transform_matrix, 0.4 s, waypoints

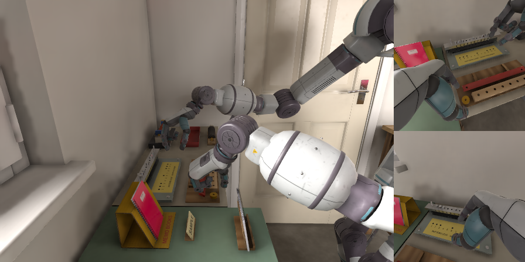R 820 -85 112, -2 56 -83, 100 1 -2, 22, tips 22 29 153, 23 87 155, 9 54 92. L 673 117 61, -22 -38 -90, -97 -1 24, 36, tips 21 -19 154, 21 -97 155, 9 -55 93. Base. Camera 672 771 485, 6 -94 -34, -100 -6 -2
right matrix: 0.003 1.000 -0.020 0.820 0.831 0.009 0.556 -0.085 0.556 -0.018 -0.831 0.112; gripper: 0.022; thumb: 0.022 0.029 0.153; index: 0.023 0.087 0.155; middle: 0.009 0.054 0.092
left matrix: 0.097 -0.972 -0.215 0.673 -0.923 -0.008 -0.384 0.117 0.371 0.236 -0.898 0.061; gripper: 0.036; thumb: 0.021 -0.019 0.154; index: 0.021 -0.097 0.155; middle: 0.009 -0.055 0.093
base: 0.000 0.000 0.000

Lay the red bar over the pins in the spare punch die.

right matrix: 0.024 0.996 -0.088 0.739 0.886 0.020 0.463 -0.145 0.463 -0.089 -0.882 0.081; gripper: 0.037; thumb: 0.022 0.019 0.153; index: 0.022 0.097 0.155
left matrix: 0.097 -0.972 -0.215 0.674 -0.924 -0.008 -0.383 0.117 0.370 0.236 -0.899 0.061; middle: 0.009 -0.054 0.093
